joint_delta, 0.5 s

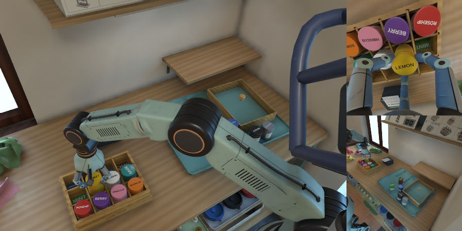R joints -27 53 63 -2 59 -4, 569 300 117, 0 0 -100, 84 54 0, 46, tips 0 -31 146, 27 16 146, -26 16 146. Torso joints 311. Base. Camera 15 490 974, 50 -50 -71, -66 -75 5

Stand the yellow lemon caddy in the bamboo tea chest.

R502535500499465500485t500530486i464478477m535478477
